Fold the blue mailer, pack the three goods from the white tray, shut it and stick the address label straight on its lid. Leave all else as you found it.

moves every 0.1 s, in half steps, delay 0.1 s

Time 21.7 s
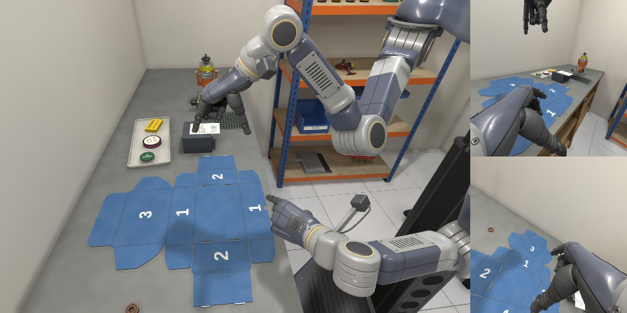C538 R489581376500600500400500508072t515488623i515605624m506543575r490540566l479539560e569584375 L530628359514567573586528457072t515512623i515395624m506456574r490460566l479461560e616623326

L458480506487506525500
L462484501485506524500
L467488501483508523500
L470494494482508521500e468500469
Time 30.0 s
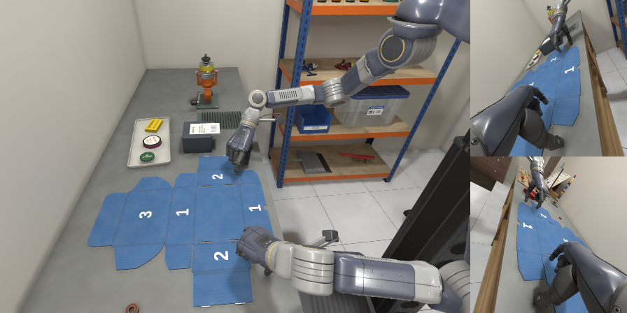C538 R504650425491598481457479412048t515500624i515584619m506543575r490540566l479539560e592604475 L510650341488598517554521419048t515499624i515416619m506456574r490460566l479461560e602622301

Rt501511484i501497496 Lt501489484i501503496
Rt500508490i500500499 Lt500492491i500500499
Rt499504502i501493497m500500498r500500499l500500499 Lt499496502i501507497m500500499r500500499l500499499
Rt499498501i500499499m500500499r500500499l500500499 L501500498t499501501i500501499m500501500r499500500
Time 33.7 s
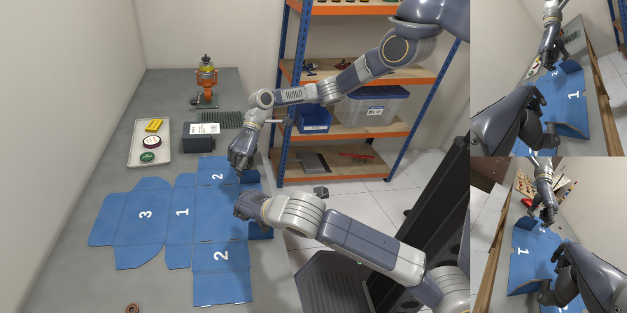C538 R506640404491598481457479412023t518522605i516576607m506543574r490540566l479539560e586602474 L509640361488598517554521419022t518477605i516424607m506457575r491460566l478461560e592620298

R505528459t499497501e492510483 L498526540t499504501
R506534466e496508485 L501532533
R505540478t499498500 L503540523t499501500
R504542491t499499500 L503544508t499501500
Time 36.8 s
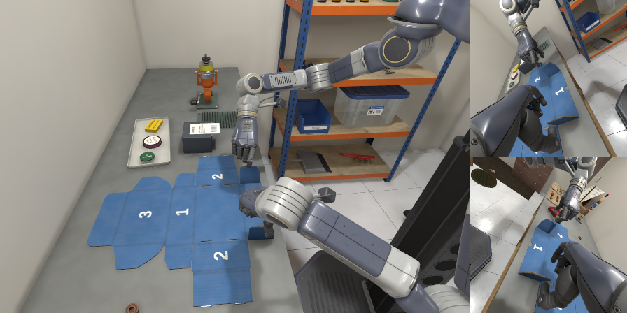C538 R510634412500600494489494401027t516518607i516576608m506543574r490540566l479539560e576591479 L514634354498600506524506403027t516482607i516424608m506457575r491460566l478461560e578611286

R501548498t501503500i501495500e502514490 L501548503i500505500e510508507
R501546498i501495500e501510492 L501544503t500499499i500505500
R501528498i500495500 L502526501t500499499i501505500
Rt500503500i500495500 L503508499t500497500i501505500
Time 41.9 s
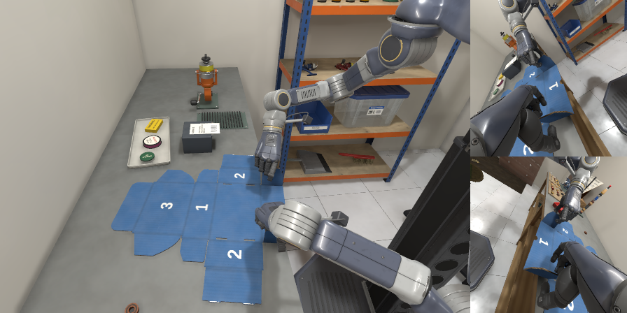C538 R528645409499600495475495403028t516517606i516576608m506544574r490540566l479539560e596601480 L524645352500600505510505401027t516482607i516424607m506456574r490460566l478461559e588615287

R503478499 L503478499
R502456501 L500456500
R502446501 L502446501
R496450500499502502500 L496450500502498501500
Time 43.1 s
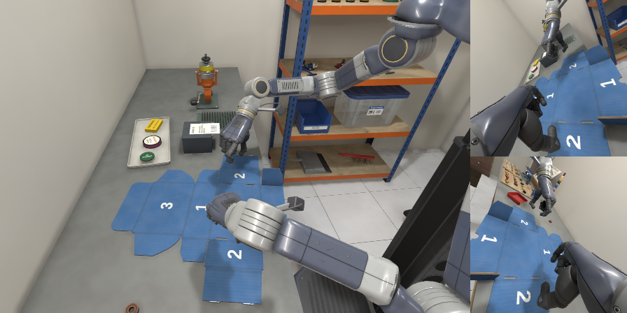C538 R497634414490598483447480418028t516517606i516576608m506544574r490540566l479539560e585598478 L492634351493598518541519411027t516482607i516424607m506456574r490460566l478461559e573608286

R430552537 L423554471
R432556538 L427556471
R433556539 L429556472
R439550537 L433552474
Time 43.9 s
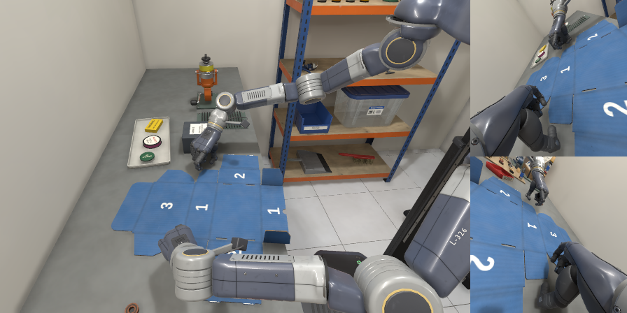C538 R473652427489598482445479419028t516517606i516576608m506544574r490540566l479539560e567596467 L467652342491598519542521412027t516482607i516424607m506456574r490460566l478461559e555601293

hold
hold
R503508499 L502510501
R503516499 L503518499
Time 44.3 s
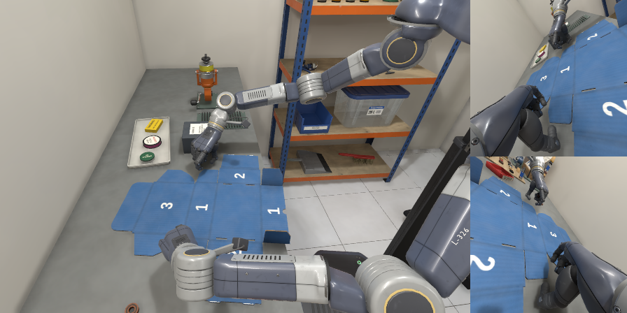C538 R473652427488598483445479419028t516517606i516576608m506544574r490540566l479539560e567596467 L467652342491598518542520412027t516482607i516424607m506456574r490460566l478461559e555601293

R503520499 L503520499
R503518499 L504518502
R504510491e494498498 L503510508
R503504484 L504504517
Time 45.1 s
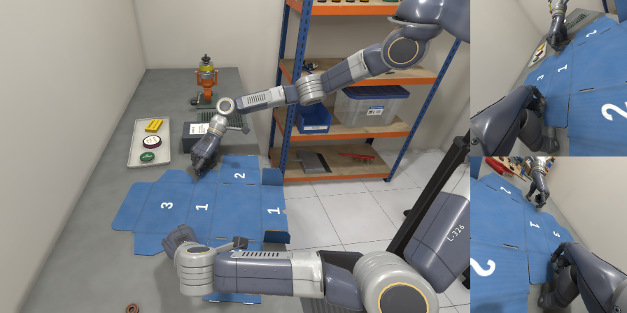C538 R473656423488598483445480419028t515517607i516576608m506544574r490540566l479539560e566596465 L467656345491598518542520412029t515484607i516424607m506456574r490460566l478461559e555601295

R503478488 L504478510
R504468484t503502499 L505470513t503498499
R505464478 L507464520
R503464473t504503499 L506464527t504497498
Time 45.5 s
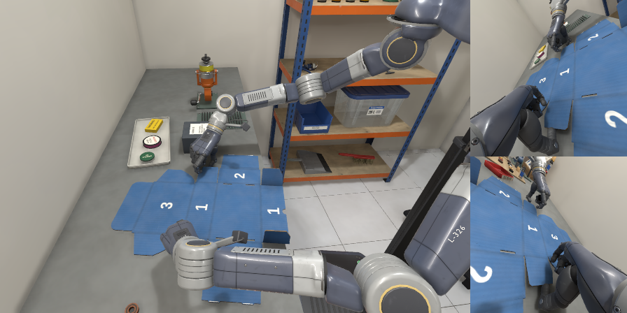C538 R473651422488598483445479419030t514515607i516576608m506544574r490540566l479539560e566596466 L467651346491598518542520412030t514485607i516424607m506456574r490460566l478461559e555600294

R502468466 L507468534t504496498
R501472461t505503499 L508472538
R501478457t505504499 L508478543t505497499
R500486454 L507486544
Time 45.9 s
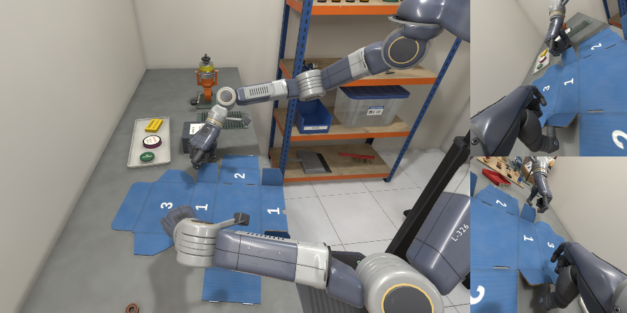C538 R473643417488598483445479419027t515518606i516576608m506544574r490540566l479539560e565594467 L468643351490598518542520412026t515481606i516424607m506456574r490460566l478461559e554599293

R501494452e488496493 L506494546
R501500452t503500500 L507500544t503502500
R502510455 L508508543t502503501
R501516457t502497501 L506516542e494502515
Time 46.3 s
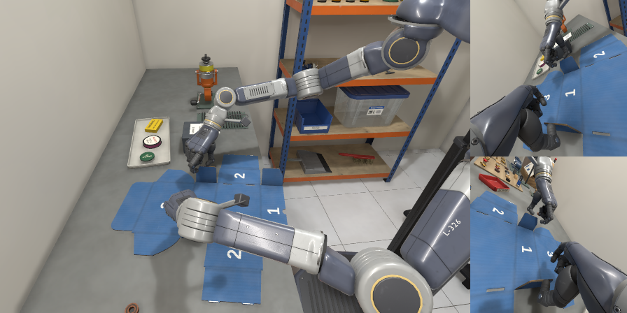C538 R472640408488598483445479419023t518522605i516576608m506544574r490540566l479539560e562592466 L468640361491598518542520412024t518479605i516424607m506456574r490460566l478461559e552599296

R503524458t501495502 L508526543t501505501e495502517
R501526457t499495501 L506528542t500504501
R500530463 L508528538502500501500t499502500
R502538470t498498500 L508536527t498502500
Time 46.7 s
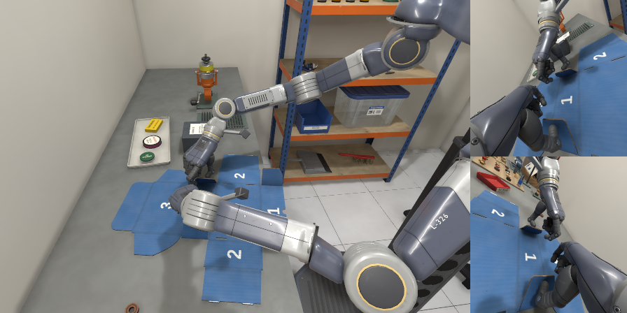C538 R471645399489598483445479419028t518517607i516576608m506544574r490540566l479539560e560593462 L469645370491598518542520412028t519483607i516424607m506456574r490460566l478461559e551599300

R503542484 L505542513t498501500
R502538494t498499500 L502538505
R502504490 L503506512t499500500
R503466484e488484508 L504468517
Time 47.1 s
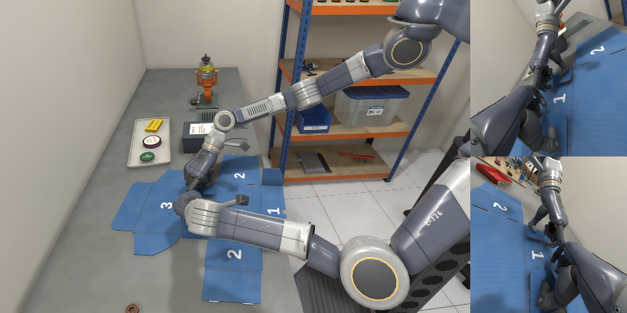C538 R471654396489598483445479419028t516516607i516575608m506544574r490540566l479539560e560597457 L470653372491598519543521412028t517484607i516425607m506456574r490460566l478461559e551601304

R504436484i499503500e485472520 L505436513i500497500
R511424494 L512426503
R537444520503494499500t500501500i499506500 L533444475497506501500t500499500i500495500e509492463
R563472546504490500500 L553470442496510500500i500496500
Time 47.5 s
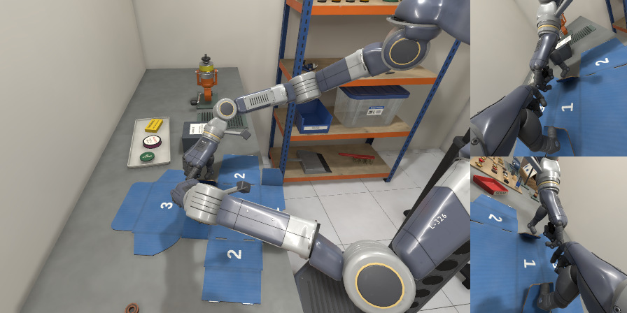C538 R472641396488598481445478420028t516516607i516575608m506544574r490540566l479539560e560593461 L471641372491597520543522412028t516484607i516424607m506456574r490460566l478461559e551600301

R573484564502490501500i500501500 L561484424496510498500i500499500
R571486567500490500500i500499500 L561488424498510499500i500501500
R563498572501492498500i500498500e560510539 L552498420500508500500
R553510579501494498500e556508532 L540510412500506500500
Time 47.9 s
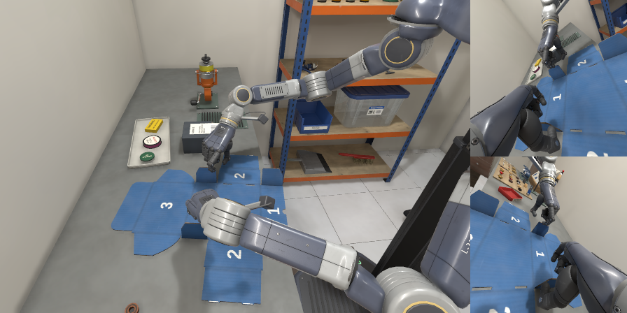C538 R487638410489598482450478416028t516517607i516578608m506544574r490540566l479539560e573596472 L483638356492598519537521409028t516483607i516423607m506456574r490460566l478461559e562604290

R540522585e550510521 L525522411
R528532586e538510512 L512532410499502497500
R524538586e531508509 L505536411
R522538586e525506507 L505536411
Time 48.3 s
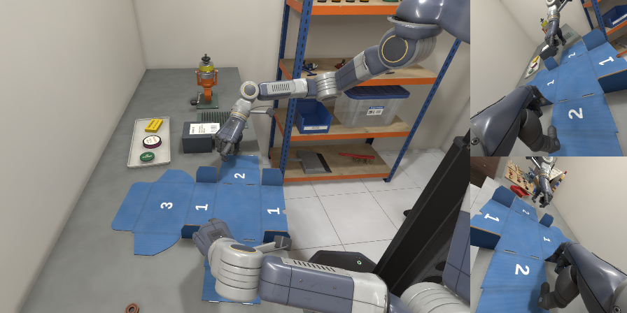C538 R495644429490598481452479415028t516517607i516577608m506544574r490540566l479539560e585599477 L488644337493598520535521409028t516483607i516423607m506456574r490460566l478461559e571607285

R522536586e519502506 L505536411
R521534578 L507534418
R514520549 L504520450
hold
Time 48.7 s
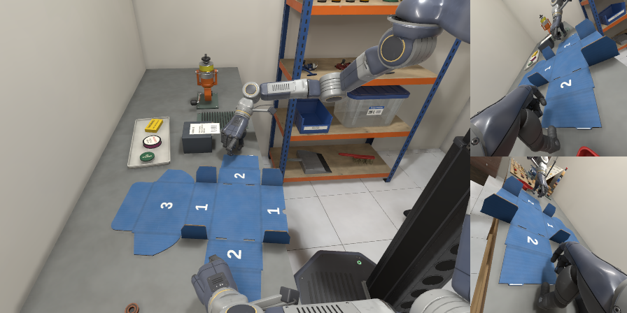C538 R500652447490598481452479415028t516517607i516577608m506544574r490540566l479539560e590600479 L489652318493598520535521409028t516483607i516423607m506456574r490460566l478461559e574606282

hold
L502500501
hold
hold
hold
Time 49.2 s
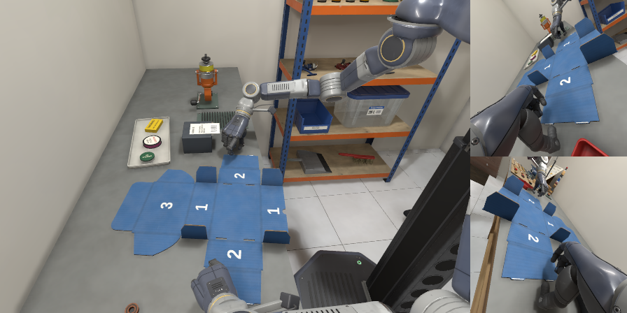C538 R500652447490598482452479415028t516517607i516577608m506544574r490540566l479539560e591600479 L489652318493598519535521409028t516483607i516423607m506456574r490460566l478461559e574606282

R503496499
hold
hold
hold
R500508500 L502508501
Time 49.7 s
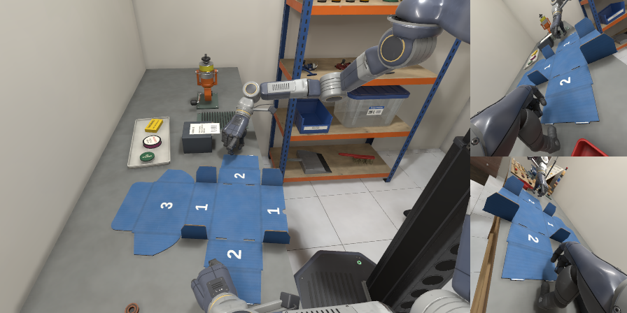C538 R500651447490598482452479415028t516517607i516577608m506544574r490540566l479539560e591600479 L489652318493598519535521409028t516483607i516423607m506456574r490460566l478461559e574606282

R502518501 L502516501
R502520501 L500520500
R500518500 L501518503
R499510491 L502510510
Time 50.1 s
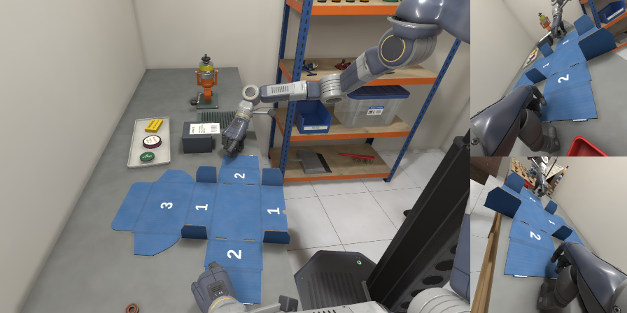C538 R500655447490598482452479415028t516517607i516577608m506544574r490540566l479539560e590601478 L488656318493598519535521409028t516483607i516423607m506456574r490460566l478461559e574607282

R501502483 L504504517
R502502479 L504504521
R502500481 L503504519
R500494489t501500500 L503496514e499498497
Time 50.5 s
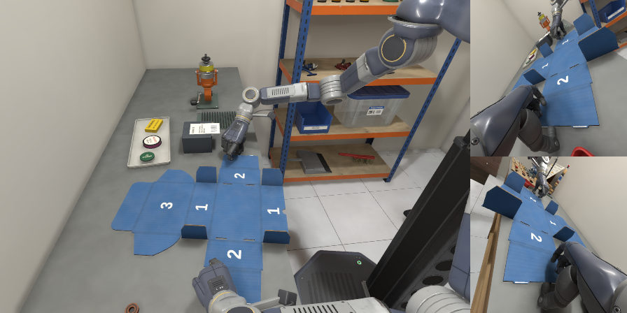C538 R499656444490598482452479415028t515517607i516577608m506544574r490540566l479539560e590602477 L488656321493598519535520409028t515483607i516423607m506456574r490460566l478461559e574607284

R501484492 L504486510
R500472489t502502499 L504474510t502499499
R503464484e499488513 L504464515t502498498
R503460477t502503498 L506462522t503497498
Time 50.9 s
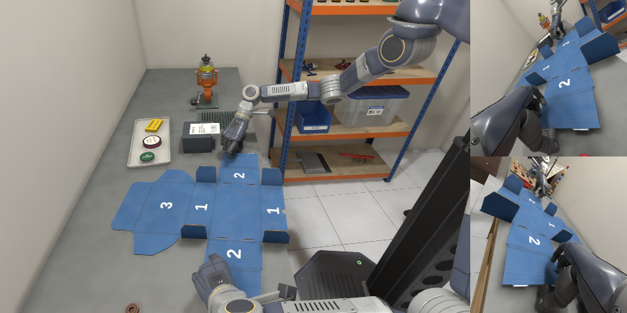C538 R499652443490598482452480415030t515515608i516577608m506544574r490540566l479539560e590601477 L488652322493598519535520408030t514485608i516423607m506456574r490460566l478461559e574607283

R501462472 L507462529
R500466465t503504498 L507466535
R499470461 L507470540t504497498
R500476454t503503498 L506476546
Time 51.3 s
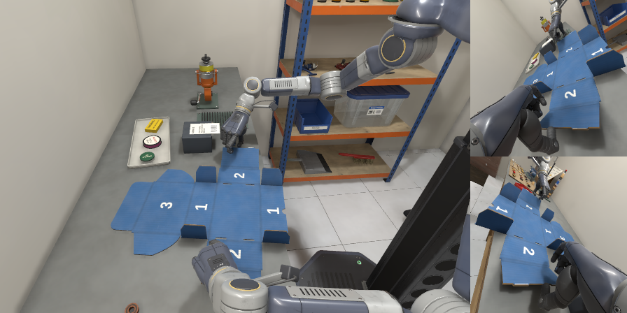C538 R499643439490598482452480415028t515517606i516577608m506544574r490540566l479539560e590599480 L489643326492598519535520408029t514483607i516423607m506456574r490460566l478461559e574606282

R497482451t503502499 L507484551t504498499
R498488449 L507492551e495502507
R499494452t502499500 L507496551t503501500
R499502452t501498501 L507504549
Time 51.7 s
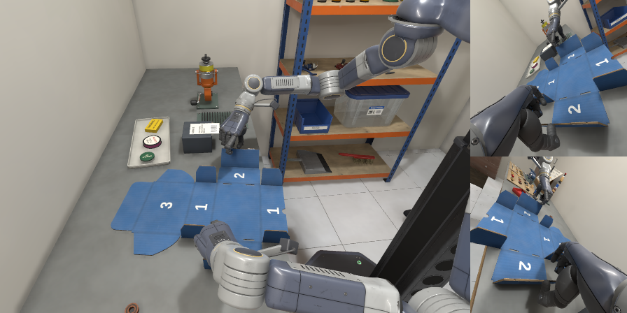C538 R498638430490598482452480415024t517521605i516577608m506544574r490540566l479539560e588598479 L489638336493598519535520408025t517479605i516423607m506456574r490460566l478461559e572606282

R499510452t501497501e489504491 L508512547t502503501
R500520454t501496501 L509520545t501504501
R498528458t500495501 L507528544t500505501
R499534461t500497501 L504534541
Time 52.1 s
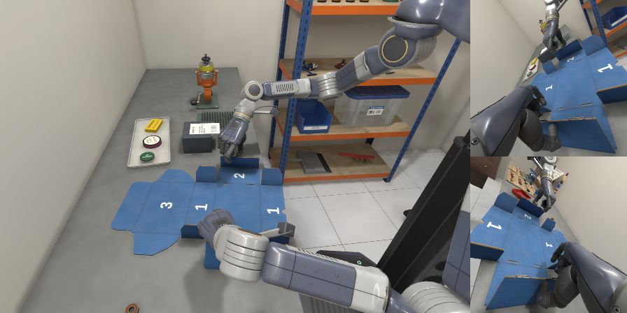C538 R497641420490598482452480415027t518518606i516577608m506544574r490540566l479539560e585599477 L490641346493598519535520408027t519482606i516423607m506456574r490460566l478461559e571607285

R502542466t499498500 L506542533t499502500
R502544481 L507544520t499502500
R501534492 L503534508t499501500
R502500496t499499500 L503502503t499501500
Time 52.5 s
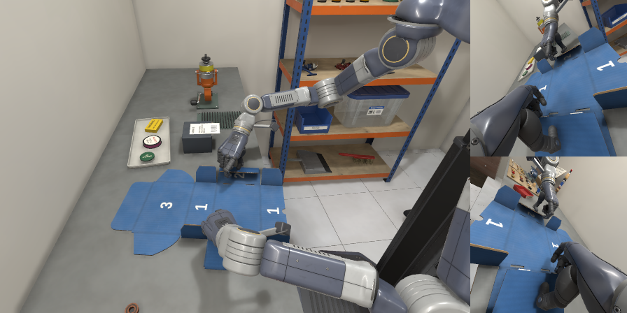C538 R497650414490598482452479415029t517516607i516577608m506544574r490540566l479539560e584603473 L491650352493598519535520409029t517484607i516423607m506456574r490460566l478461559e572610290

R502466496e492486514 L501466503t499501500e492490488
R501440507t499500500e492474525 L499438491t499500500e487482479
R505430513500502500500 L500430480500502500500e485478478
R515450485500514500500t500501499 L497448486498508499500e475476483
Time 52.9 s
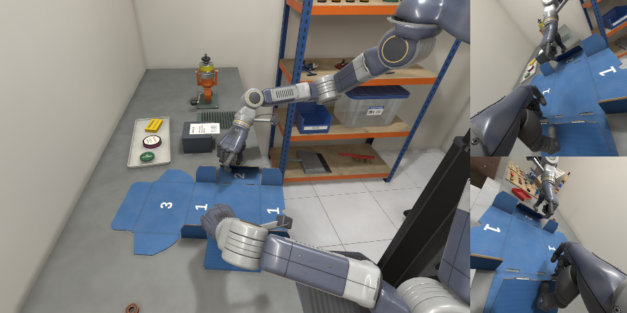C538 R497641415490598482452479415029t516516607i516577608m506544574r490540566l479539560e584601475 L491642351493598519535520408029t516484607i516423607m506456574r490460566l478461559e571609288

R526478448500526500500 L493474497496514500500t500499499
R529488432500532500500 L491484501494516499500
R530486430500532500500 L491484501494516498500t500499500
R532488429500532500500 L488486502494516498500
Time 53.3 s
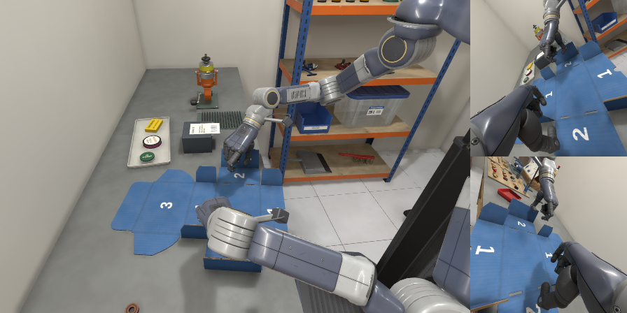C538 R502636404487598485436480426028t516517606i516577608m506544574r490540566l479539560e587602476 L489635350495599516525517405028t516483606i516423607m506456574r490460566l478461559e565603285

R532492429500532500500 L486486503494518499500
R532502431500532500500 L477490508494516499500
R533514434500534500500 L467496512494514499500
R536528437500534500500 L454502517492516499500
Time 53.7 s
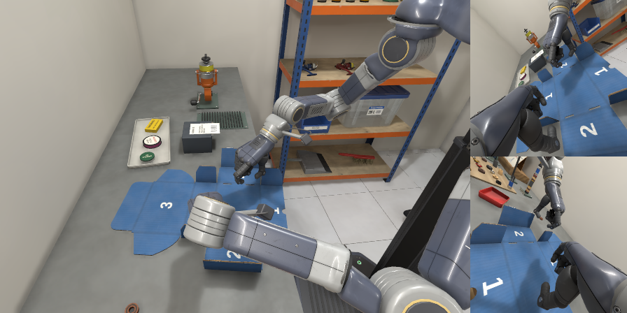C538 R509635388484598488420480444028t516517606i516577608m506544574r490540566l479539560e590611465 L484633351498599512513512402028t516483607i516423607m506456574r490460566l478461559e556597287

R539540438501532503500 L443506521492516499500
R540544437501532503500 L437508525494514499500
R536542441502530501500 L440506522493512501500
R523526466502518501500 L466504514
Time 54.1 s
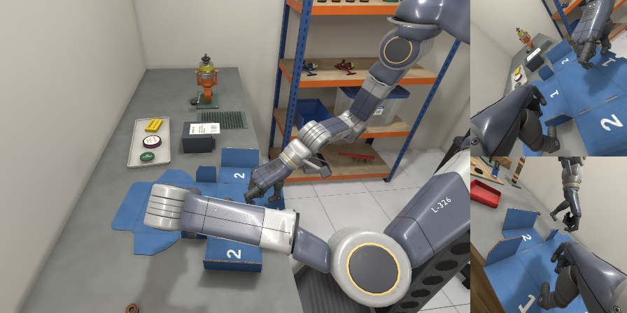C538 R517644374481598492408479465028t516517606i516577608m506544574r490540566l479539560e600622445 L471635355501600507501507400028t516483607i516423607m506456574r490460566l478461559e541586298

R510508491
L503500499
R502498501500500500500
hold
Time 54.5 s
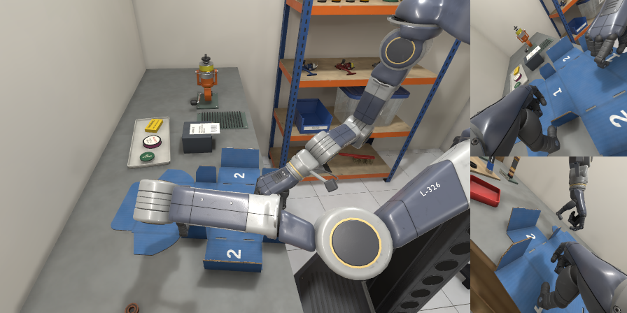C538 R519646371480598494407479470028t516517606i516577608m506544574r490540566l479539560e603623440 L468635356500600505500505400028t516483607i516423607m506456574r490460566l478461559e537582304

R501500503
hold
hold
hold
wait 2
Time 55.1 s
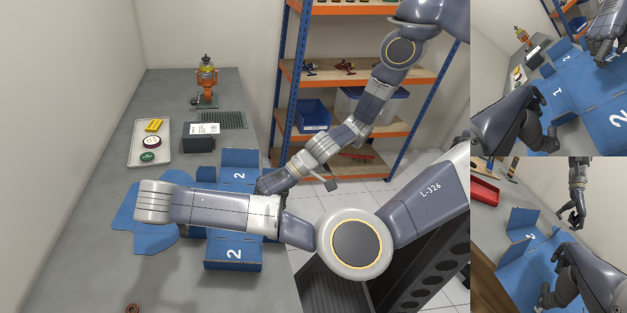C538 R519646371480598494407479470028t516517606i516577608m506544574r490540566l479539560e603623440 L468635356500600505500505400028t516483607i516423607m506456574r490460566l478461559e537582304

R503500503 L504496502
hold
hold
hold
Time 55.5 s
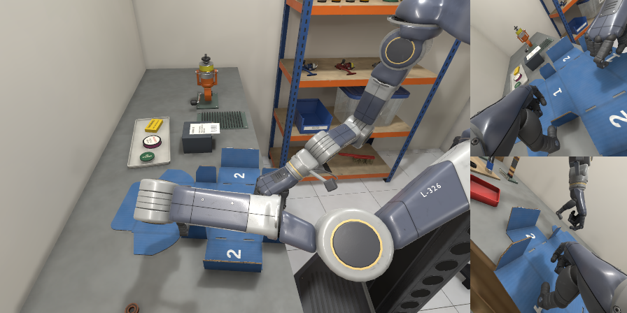C538 R519646371480598494407479470028t516517606i516577608m506544574r490540566l479539560e604623440 L468635356500600505500505400028t516483607i516423607m506456574r490460566l478461559e537582304

R502514501 L502520501t501495500i500505500
R502526501e512500497 L502542501
R502530501e514500497 L504550502i501505500
R503528503e512500498 L504546502t500498500i500505500
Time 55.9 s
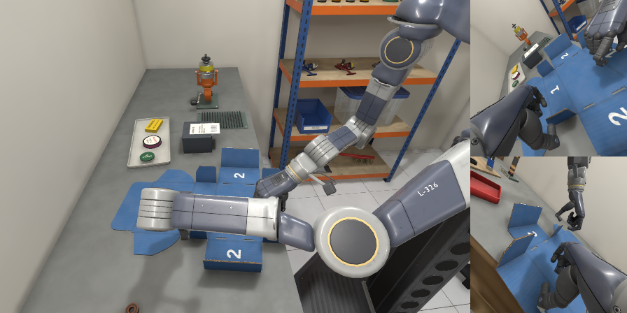C538 R519650371480598494407479470028t516517606i516577608m506544574r490540566l479539560e605623439 L468641356500600505500505400022t517479607i517428607m506456574r490460566l478461559e537583306

R504520502e506500501 L502528501i500505500
R504508502e502500501 L502506501t500501500i501505500
R504504502e499500502 Lt500504500i501505500
R502504501e499500502 Li501505500
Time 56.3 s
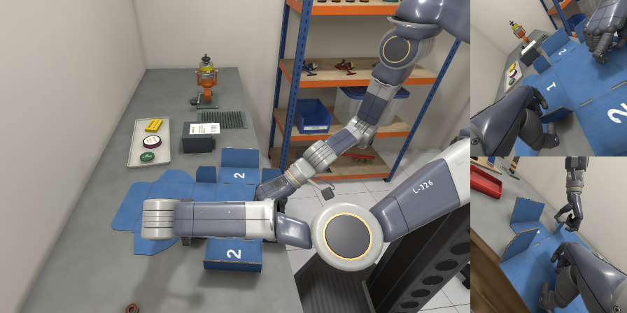C538 R519654371480598494407479470028t516517606i516577608m506544574r490540566l479539560e607623439 L468646356500600505500505400018t517478607i518434608m506456574r490460566l478461559e537584308

Li500505500
R504502502 Li500505500
R504504502 Li501505500
Li501505500
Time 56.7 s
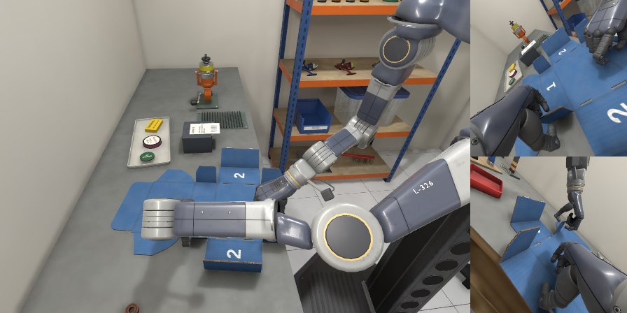C538 R519655371480598494407479470028t516517606i516577608m506544574r490540566l479539560e607623439 L468646356500600505500505400018t516481607i518440608m506456574r490460566l478461559e537584308

R502502501 Li501505500
R502504501 Li500505500
R504506502 Li500505500
R502508501 Lt500498499i500501499
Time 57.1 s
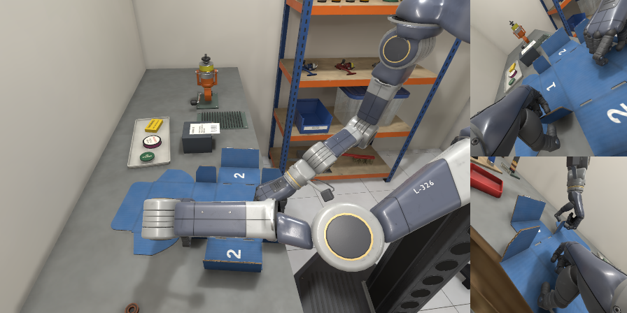C538 R519655371480598494407479470027t516518606i516577608m506544574r490540566l479539560e607623439 L468646356500600505500505400015t517481607i519446608m506456574r490460566l478461559e537584308

R502508501t501499501 Lt500493498i501504497m500500498r500499499l501500499
R502510501 Lt500495500i500502500m499500500r500499500l501500500
R501512503t501498501 Lt501496500m500500501r500500501
R499514502 Lt501496501
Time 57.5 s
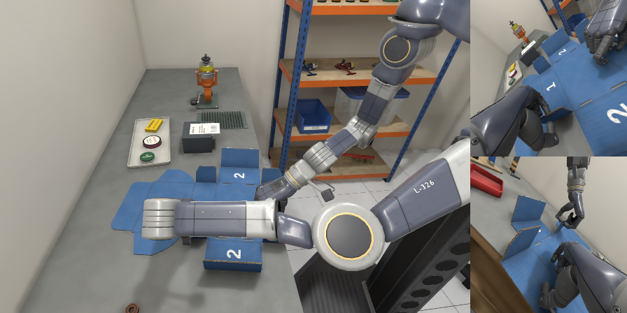C538 R519655371481598494407480470026t516519606i516577608m506544574r490540566l479539560e607623439 L468646356500600505500505400007t517475606i519449607m506457573r490459566l479461559e537584308

Lt501495500
R500516500t501497501 Lt500495500
Lt500495500
Rt501496501 Lt500495500
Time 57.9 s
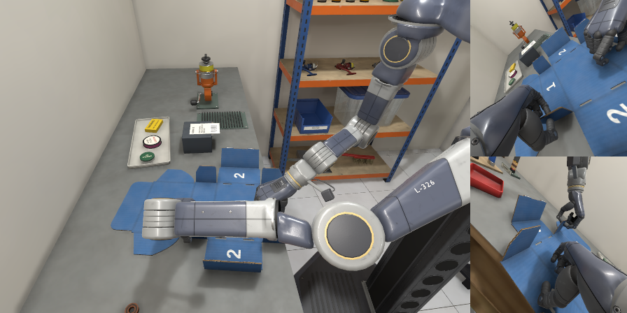C538 R519655371481598494407480470026t516519606i516577608m506544574r490540566l479539560e607623439 L468646356500600505500505400002t518469606i519449608m506457574r490460566l479461559e537584308

Lt500495500
Rt501495501 Lt500497500
Lt500496498i501504498m500500499r500500499l500500499
Rt502494501 Lt501492495i502509495m500500497r500500497l500500497
L499500502t501488493i502511492
